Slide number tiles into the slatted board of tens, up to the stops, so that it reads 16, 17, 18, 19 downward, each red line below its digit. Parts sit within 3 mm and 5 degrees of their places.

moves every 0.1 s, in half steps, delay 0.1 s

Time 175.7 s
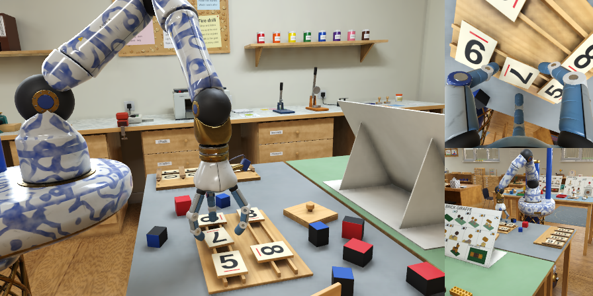C513 R493579402500600500523500403075t500454646i539523647m461523646e463454444

R500516500
R500510500t500503500i498499500m502498500
Rt500505500i496498500m504497500
Ri496498500
Rt500505500i496498500m504498500
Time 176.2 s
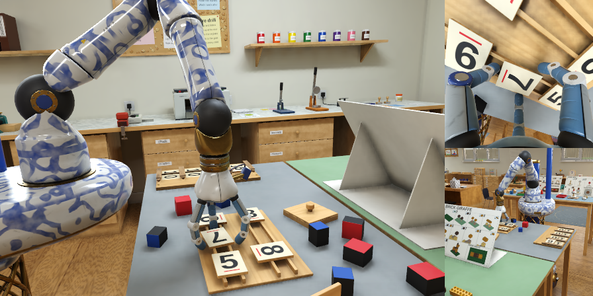C513 R493583402500600500523500403071t500456646i538522647m462522646e465456443

Rt500504500i496498500m504498500
Rt500504500i496498500m504498500
Rt500504500i496497500m504498500
Rt500502500
Rt500505499i492496498m508496498
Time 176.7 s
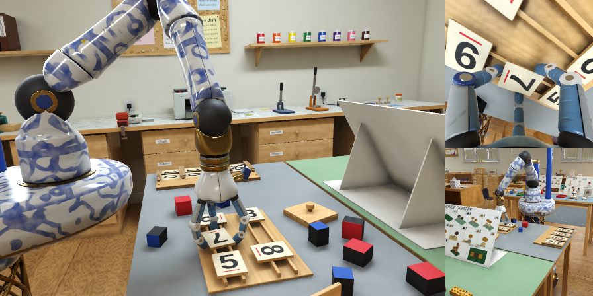C513 R493583402500600500523500403062t500461646i534520647m466520646e465456443

Rt500508498i488495497m512493497
hold
R500492500500498500500
R499482503
R500464513500492500500
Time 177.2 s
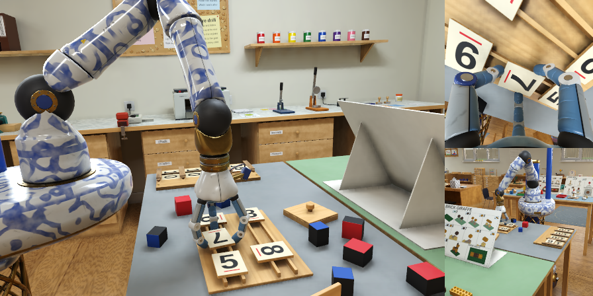C513 R493582402500600500524500403058t500464646i532518646m467518646e465456443

R500448527500484500500
R499434551500474500500
R498434574500464500500
R499446597498456501500
R500462615499452503500
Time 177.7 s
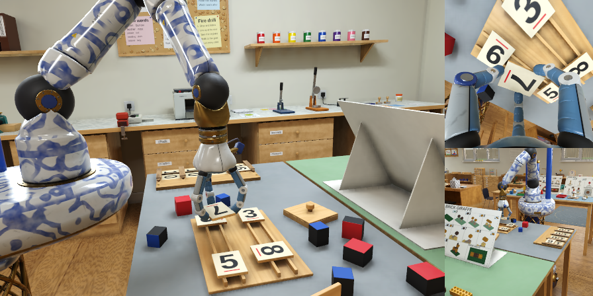C513 R493569412501600500540500409058t500464646i532518646m467518646e452446448

R500482628501450502500e447490546
R499494632503448501500e457498545
R498500635502448499500
R496500635500448500500i489497497m512495497
R496500635500450500500
